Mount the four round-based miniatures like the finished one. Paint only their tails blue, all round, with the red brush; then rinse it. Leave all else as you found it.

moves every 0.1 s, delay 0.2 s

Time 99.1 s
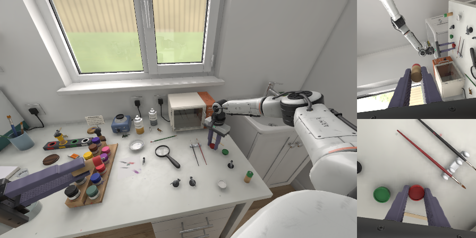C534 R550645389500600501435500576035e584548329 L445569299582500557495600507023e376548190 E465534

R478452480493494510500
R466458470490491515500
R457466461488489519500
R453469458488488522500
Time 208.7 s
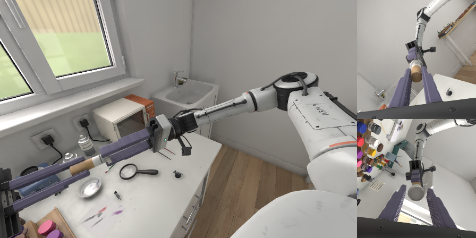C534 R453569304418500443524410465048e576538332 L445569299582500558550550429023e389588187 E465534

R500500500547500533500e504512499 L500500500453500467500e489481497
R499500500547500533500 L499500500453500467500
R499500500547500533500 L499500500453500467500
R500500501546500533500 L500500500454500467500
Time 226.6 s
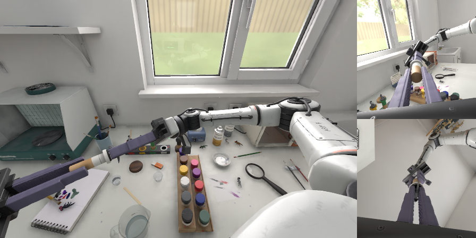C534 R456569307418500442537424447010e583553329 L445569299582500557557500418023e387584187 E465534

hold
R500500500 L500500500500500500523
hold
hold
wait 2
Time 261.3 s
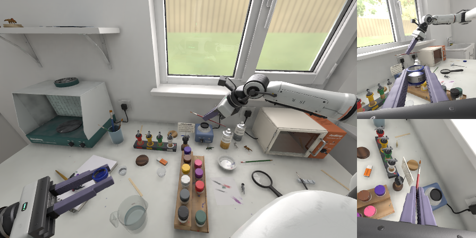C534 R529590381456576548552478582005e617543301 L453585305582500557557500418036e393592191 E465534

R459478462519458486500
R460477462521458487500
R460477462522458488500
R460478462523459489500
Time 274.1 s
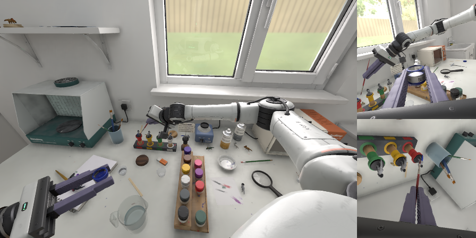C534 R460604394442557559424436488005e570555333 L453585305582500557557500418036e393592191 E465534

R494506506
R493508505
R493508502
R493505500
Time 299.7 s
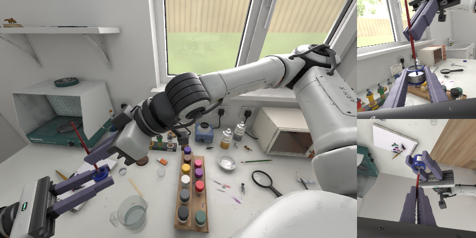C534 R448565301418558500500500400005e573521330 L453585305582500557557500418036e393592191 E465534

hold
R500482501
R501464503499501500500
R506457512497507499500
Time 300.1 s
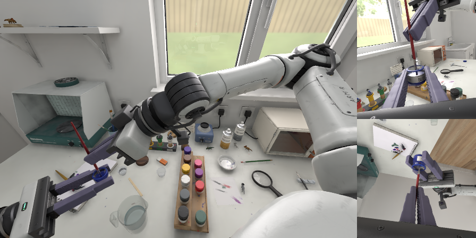C534 R448564301419558500500500400005e572521330 L453585305582500557557500418036e393592191 E465534

R511463525494513498500
R518489539490521498500e518498493
R523517550487527499500e522508495
R526530555487529501500
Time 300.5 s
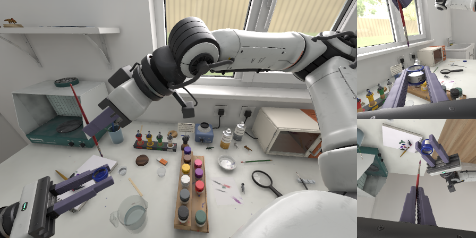C534 R452548309420560507486493401005e576516327 L453585305582500557557500418036e393592191 E465534

R527532555488530501500
R526531554489530502500
R526530554489530504500
R527531554490531506500
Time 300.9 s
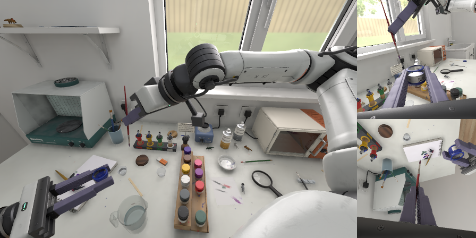C534 R463561333428562529446474420005e585522325 L453585305582500557557500418036e393592191 E465534

R527530554491530507500e508514499
R526530553492530509500e506514500
R527530553493530511500e502516501
R527530553494529512500e502514501
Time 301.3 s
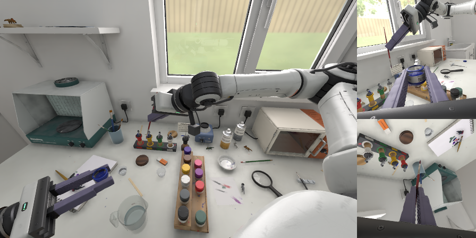C534 R475574357440562550420458457005e590530324 L453585305582500558558500418036e393592191 E465534

R526530551495528512500
R522535542496523511500
R516539531497517509500
R509538517499510505500
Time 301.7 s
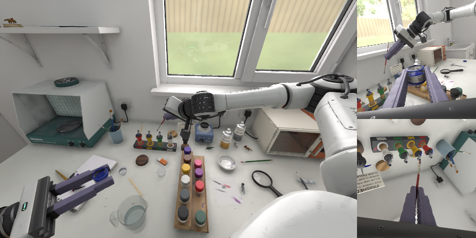C534 R486588380455558568419441497005e591536325 L453585305582500557557500418036e393592191 E465534

R503533506500504502500
R501519501
hold
hold
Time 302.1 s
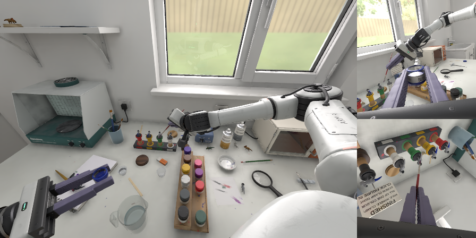C534 R490604386460556572424436508005e588543327 L453585305582500557557500418036e393592191 E465534

hold
R499500500
hold
R498502502500501500500
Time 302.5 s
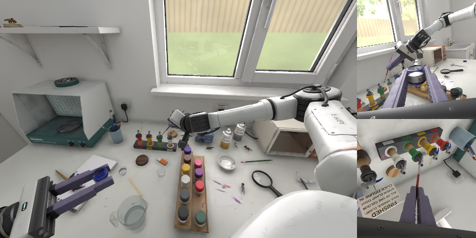C534 R490604386460556572424436508005e588543327 L453585305582500557557500418036e393592191 E465534

R495506507
R493509509
R493510506
R494507503
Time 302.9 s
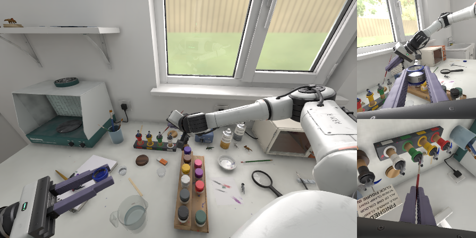C534 R488606389461556573424436509005e586544328 L453585305582500557557500418036e393592191 E465534

R494502501
R496500501
hold
R499499499
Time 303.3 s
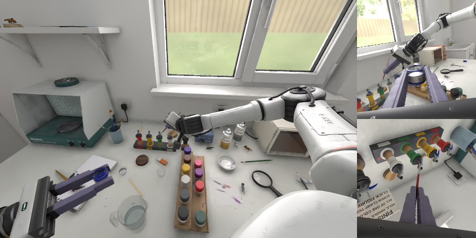C534 R486608390460556572424436509005e583545330 L453585305582500557557500418036e393592191 E465534

R499499497
R499500496
R499500496
R499500496
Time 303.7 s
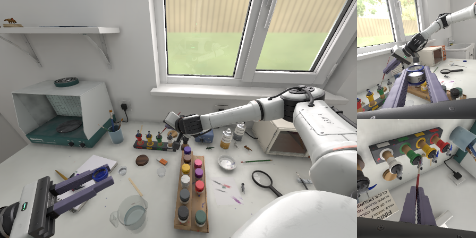C534 R485608389461556573424436509005e582545330 L453585305582500557557500418036e393592191 E465534

R499501496
R499501496
R499501496
R499501496
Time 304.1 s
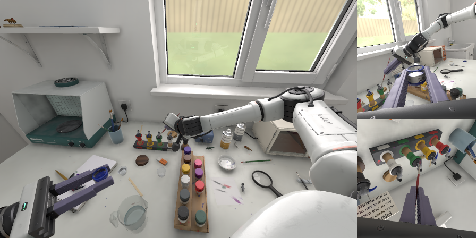C534 R485608387460556573424436508005e582545330 L453585305582500557557500418036e393592191 E465534

R499501495e499496501
R500500496e500497500
R501499497e503500499
R504497499e506499498
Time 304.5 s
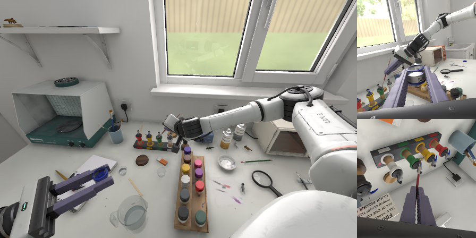C534 R484608385460556572424436508005e582545330 L453585305582500557557500418036e393592191 E465534

R505493502e506496498
R503492506
R499493509499500500500
R496496511
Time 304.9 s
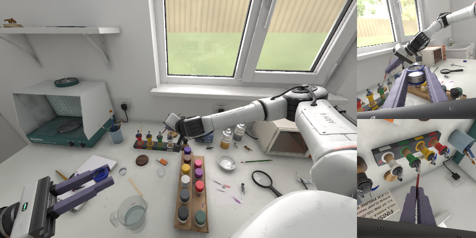C534 R486606386460556572424436508005e583544329 L453585305582500557557500418036e393592191 E465534

R495501509
R497505506
R500505503
R501503500
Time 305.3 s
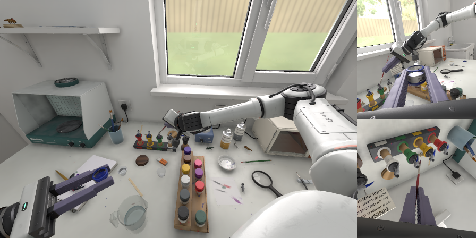C534 R484606390460557572424436509005e582543330 L453585305582500557557500418036e393592191 E465534

R501502500
R501501499
R500501497
R500501496
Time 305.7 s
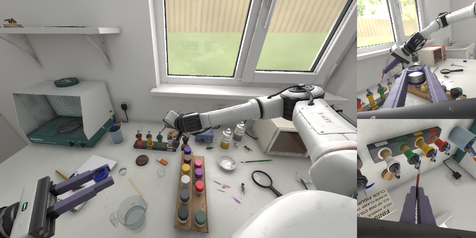C534 R485607390460557572424436509005e581544330 L453585305582500557557500418036e393592191 E465534

R500501496
R500501496
R499501496
R499501496
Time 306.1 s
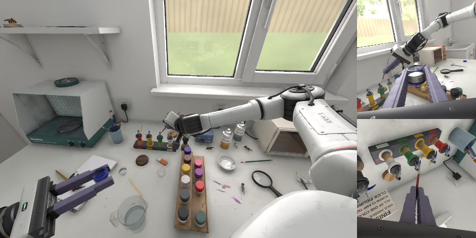C534 R485607388460557572424436509005e582544330 L453585305582500557557500418036e393592191 E465534

R500501495
R500501495
R500501496
R500501497
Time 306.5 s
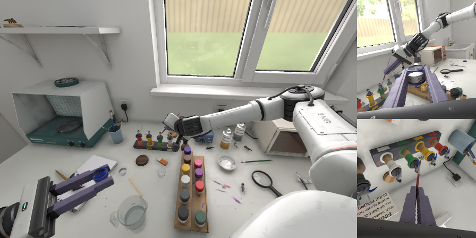C534 R485608386460557572424436509005e582545330 L453585305582500557557500418036e393592191 E465534

R500499497
R504494499
R509488504
R509488506
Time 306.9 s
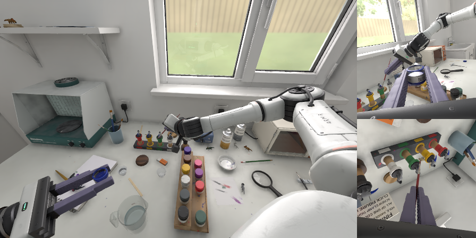C534 R485608385460557572424436509005e582545330 L453585305582500557557500418036e393592191 E465534

R504494503
hold
hold
hold
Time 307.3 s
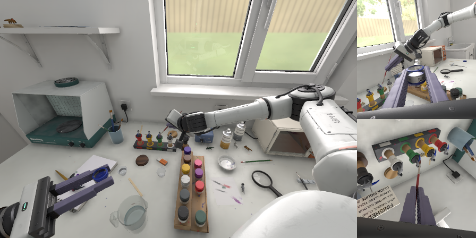C534 R488604386460557572424436509005e585543328 L453585305582500557557500418036e393592191 E465534

R494496501501501491500
R486491501501502481500
R478488499500502473500e437475518
R474488499501502467500e422472514
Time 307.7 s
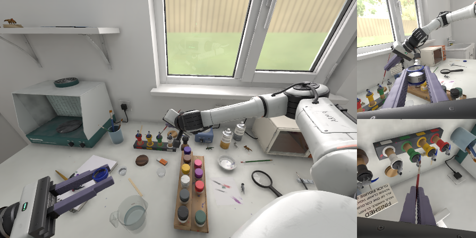C534 R485603387466560573418443509005e582542329 L453585305582500557557500418036e392592191 E465534

R472490499501502464500e412476505
R470494499501501464500
R469498499502500465500
R469502498502499466500
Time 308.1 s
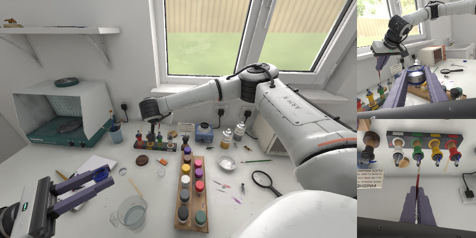C534 R474598387501567574401489511005e551532335 L453585305582500557557500418036e393592191 E465534

R473505498502498470500
R477508499501498474500
R480509500501498477500
R484507500501498482500
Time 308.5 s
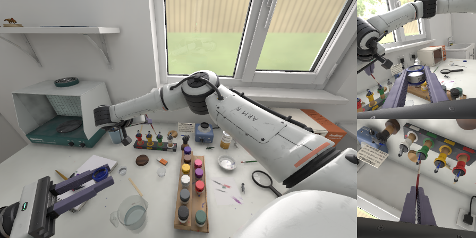C534 R462599386532558575408537511005e514535325 L453585305582500558558500418036e393592191 E465534

R488506501501498487500
R490506502501498489500
R493505501501498492500
R497502500501499496500
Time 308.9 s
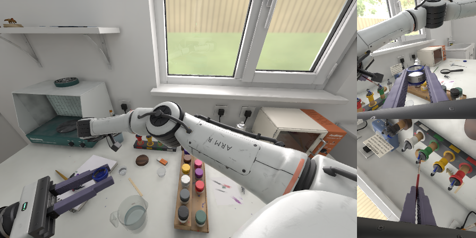C534 R456602386545548576420560509005e495548310 L453585305582500557557500418036e393592191 E465534

hold
hold
hold
R502504501
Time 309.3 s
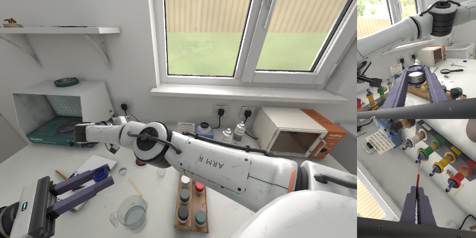C534 R454603386546545577424564509005e489555302 L453585305582500557557500418036e393592191 E465534

R505507502500499500500
R507509503
R508508504
R507505502
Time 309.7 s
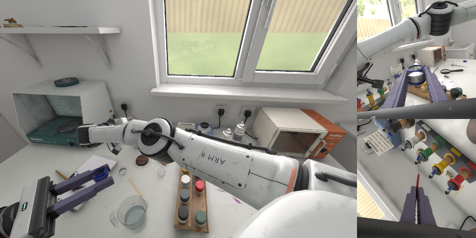C534 R456605386546544577424564508005e490554304 L453585305582500557557500418036e393592191 E465534

R505501501
R503499500
hold
R500500498
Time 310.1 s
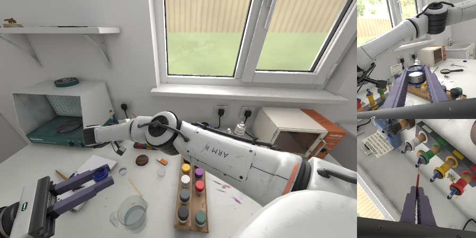C534 R459607387545544577424564508005e494553309 L453585305582500557557500418036e393592191 E465534

R501500497
R501500496
R500500496
R499500496
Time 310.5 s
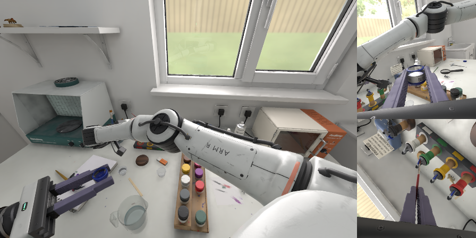C534 R459607386545544577424564508005e494552310 L453585305582500557557500418036e393592191 E465534

R500501496
R500501495
R500501496
R500501496
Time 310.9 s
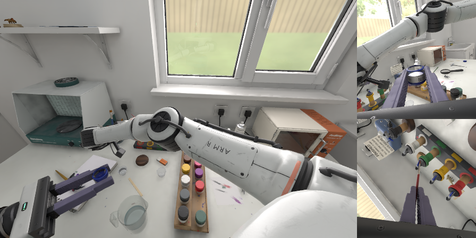C534 R459607384545545577424564508005e495551310 L453585305582500557557500418036e393592191 E465534

R500501495
R498499496
R497498498
R495495500
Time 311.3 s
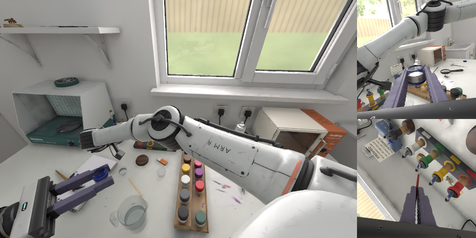C534 R459608382546544577424564508005e495550311 L453585305582500557557500418036e393592191 E465534

R496492503
R500492506
R505494509
R507499510
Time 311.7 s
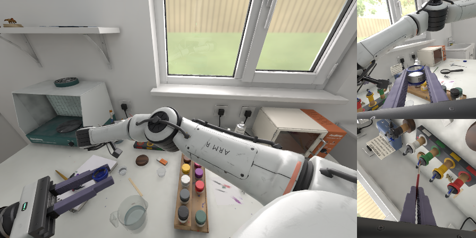C534 R457605383546545577424564508005e494550309 L453585305582500557557500418036e393592191 E465534

R506504509
R503506505
R500505502
hold
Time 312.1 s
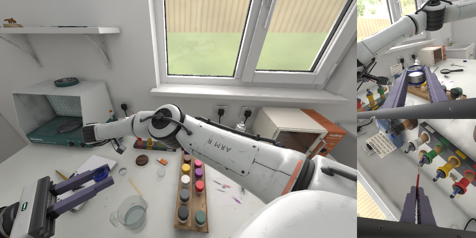C534 R460605387546545577424564508005e495550311 L453585305582500557557500418036e393592191 E465534

R499501499
R500501498
R500501497
R499500497
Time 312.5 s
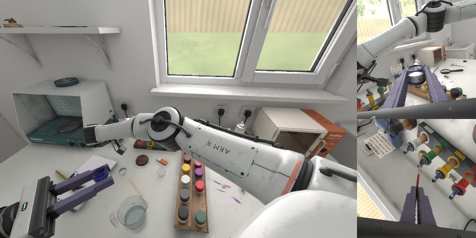C534 R459606387546544577424564508005e495551310 L453585305582500557557500418036e393592191 E465534

R499500496
R499501496
R500501496
R499502496
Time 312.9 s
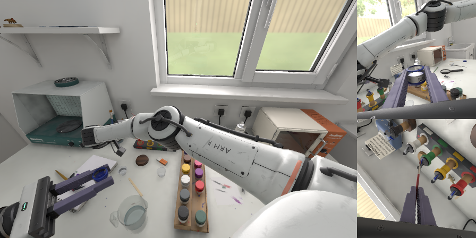C534 R459606385545544577424564508005e495550311 L453585305582500557557500418036e393592191 E465534

R499502496
R499502495
R499501495
R499499497
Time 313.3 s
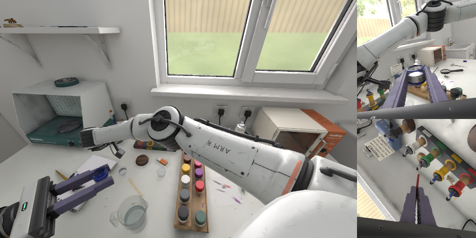C534 R459607383546544577424564508005e495550310 L453585305582500557557500418036e393592191 E465534

R497496498
R493491501
R491487504
R494491503
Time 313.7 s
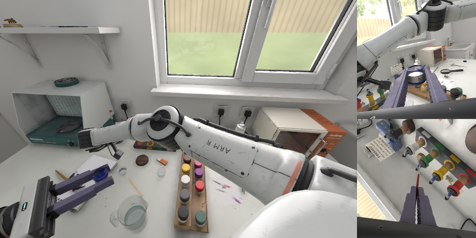C534 R457606382546545577424564508005e495550310 L453585305582500557557500418036e393592191 E465534

hold
hold
hold
hold
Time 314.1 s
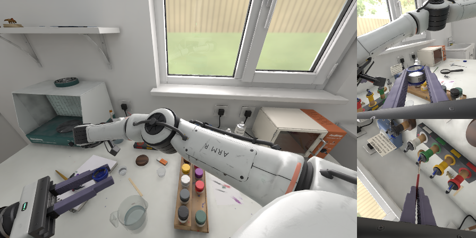C534 R455603383546545577424564508005e492550307 L453585305582500557557500418036e393592191 E465534

hold
hold
hold
hold
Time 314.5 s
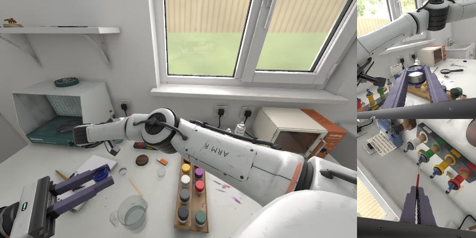C534 R456603383546545577424564508005e492550308 L453585305582500557557500418036e393592191 E465534

hold
hold
hold
R500482500
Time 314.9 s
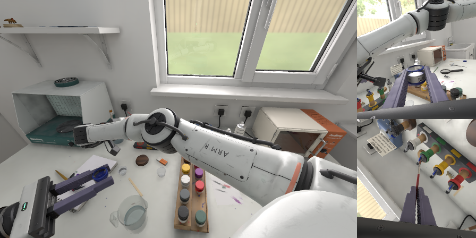C534 R456603383546545577424564508005e492550308 L453585305582500557557500418036e393592191 E465534

R500466498499499500500
R499463492496496502500e519464520
R499467485494492503500
R499468481492490504500
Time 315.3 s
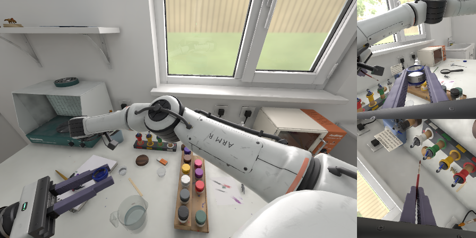C534 R455594382544546577423564506005e494544310 L453585305582500557557500418036e393592191 E465534

R498473474490486505500
R496478466487482507500
R496479459486479508500
R495476452485474509500
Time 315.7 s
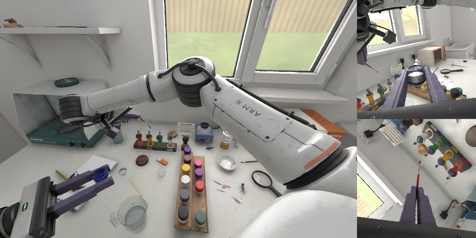C534 R454581372524558577420557482005e508526320 L453585305582500557557500418036e393592191 E465534

R495473446485471511500
R494471443485469512500
R494470443486468512500
R494469442488468513500
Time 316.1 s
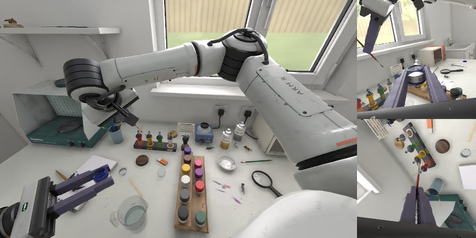C534 R452569350484574565429537440005e531515327 L453585305582500557557500418036e393592191 E465534

R494468441490468515500
R494467441491468517500
R495471441492469517500
R496482443494471517500
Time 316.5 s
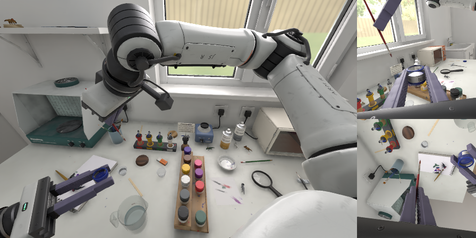C534 R450555325443575535461513409005e554515330 L453585305582500557557500418036e393592191 E465534

R497498451495475516500
R499520472496485510500
R499536490498494504500
R499537498
